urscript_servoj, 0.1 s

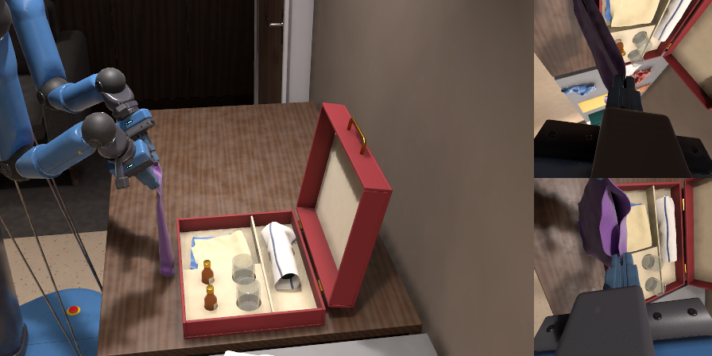R joints 38 -3 130 34 -111 -115, 416 -332 289, 46 30 -83, 88 -1 48, 2. L joints -52 12 108 -1 -79 134, 418 -219 288, 41 -52 -75, 88 0 48, 2. Torso joints 812. Base. Camera 453 -1742 1172, 14 84 -53, 99 -16 1
servoj([0.6683, -0.0441, 2.2653, 0.5989, -1.9443, -2.0039]) # right
rq_move(249) # right
servoj([-0.9144, 0.2040, 1.8912, -0.0116, -1.3741, 2.3355]) # left
rq_move(249) # left
set_torso([0.812])
set_base([0.000, 0.000, 0.0000])

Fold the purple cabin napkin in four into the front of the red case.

servoj([0.6617, -0.0383, 2.2565, 0.5949, -1.9407, -2.0014]) # right
rq_move(255) # right
servoj([-0.9083, 0.2081, 1.8828, -0.0062, -1.3714, 2.3310]) # left
rq_move(240) # left
set_base([0.005, 0.000, 0.0000])
